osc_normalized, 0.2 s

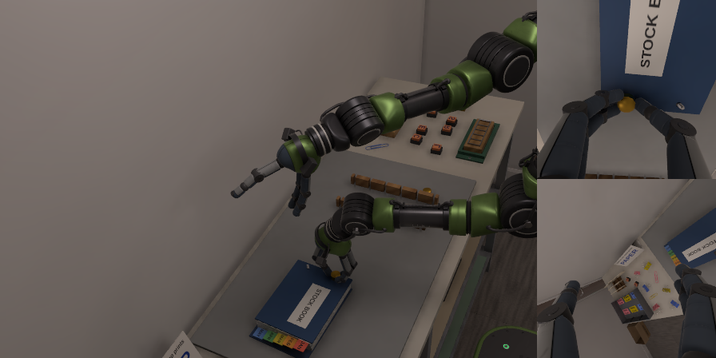R 610 485 430, 47 42 -78, -47 -62 -62, 126, tips 0 -75 145, 12 74 147, -12 74 146. L 551 317 67, -3 0 -100, 100 -6 -3, 15, tips 0 19 145, 12 -12 145, -12 -14 146. Base. Camera 97 1275 1243, 42 -65 -63, -88 -47 -10

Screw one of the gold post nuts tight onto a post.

[0.000, 0.000, 0.000, 0.000, 0.000, 0.000, -1.00, 0.000, 0.000, 0.000, 0.000, 0.000, 0.000, 0.000, 0.000, 0.000, 0.030, -0.010, 0.001, 0.000, -0.006, -0.121, 1.00, 0.000, -0.038, -0.021, 0.000, 0.034, -0.015, 0.000, 0.030, -0.017, 0.000, 0.000, 0.000]
